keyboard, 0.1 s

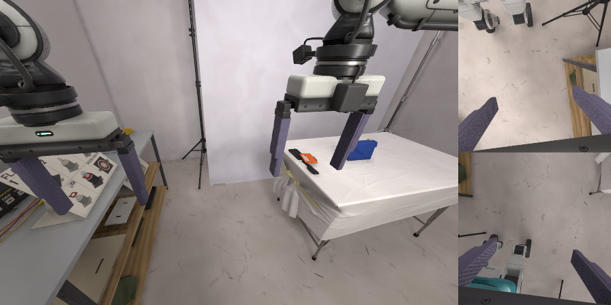R 159 182 256, 0 100 0, 99 0 16, 128. L -239 230 204, 0 100 0, -99 0 -16, 128. Base. Camera 1392, 0 51 86, 100 0 0

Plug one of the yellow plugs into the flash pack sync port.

B 18 0 0.0
